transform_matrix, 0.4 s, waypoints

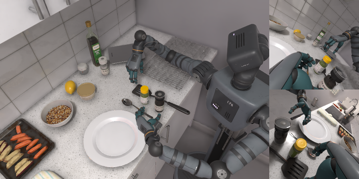R 296 -436 138, -7 2 -100, 85 52 -5, 71, tips 15 4 124, 24 89 126, 6 89 125, -10 40 66, -21 40 59. L 368 -206 111, -80 -51 -33, -53 85 -3, 70, tips 15 -4 124, 21 -89 125, 4 -89 125, -13 -90 122, -28 -91 109. Camera 705 294 947, -31 -60 -74, -85 52 -6
right matrix: -0.517 0.854 -0.066 0.296 0.855 0.519 0.017 -0.436 0.049 -0.047 -0.998 0.138; gripper: 0.071; thumb: 0.015 0.004 0.124; index: 0.024 0.089 0.126; middle: 0.006 0.089 0.125; ring: -0.010 0.040 0.066; little: -0.021 0.040 0.059
left matrix: -0.294 -0.530 -0.795 0.368 -0.146 0.847 -0.511 -0.206 0.945 -0.034 -0.326 0.111; gripper: 0.070; thumb: 0.015 -0.004 0.124; index: 0.021 -0.089 0.125; middle: 0.004 -0.089 0.125; ring: -0.013 -0.090 0.122; little: -0.028 -0.091 0.109

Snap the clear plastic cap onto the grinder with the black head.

right matrix: -0.417 0.909 -0.002 0.290 0.909 0.417 0.002 -0.442 0.002 -0.001 -1.000 0.105; little: -0.022 0.040 0.058
left matrix: -0.294 -0.530 -0.796 0.367 -0.146 0.848 -0.510 -0.206 0.945 -0.034 -0.326 0.111; ring: -0.013 -0.089 0.122
